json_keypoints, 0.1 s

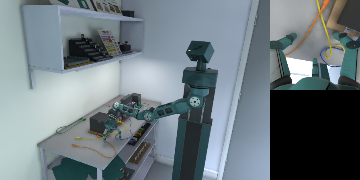R 131 -578 870, 0 0 -100, -97 26 0, 114, tips 0 -65 152, 57 33 152, -56 33 153. Base. Camera 1289 87 1671, -88 -37 -30, -39 92 4
{"arm": {"points": [130.6, -578.5, 990.3, 195.4, -595.5, 870.3, 66.0, -561.1, 870.2], "thumb": [0.0, -65.3, 152.3], "index": [56.6, 32.7, 152.5], "middle": [-56.4, 32.6, 152.9]}, "base": [0.0, 0.0, 0.000]}

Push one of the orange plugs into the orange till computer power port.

{"arm": {"points": [131.0, -578.6, 977.8, 195.3, -595.6, 857.9, 67.0, -561.5, 857.7], "thumb": [0.0, -61.9, 152.3], "index": [55.6, 32.4, 152.5], "middle": [-57.0, 32.2, 152.8]}}
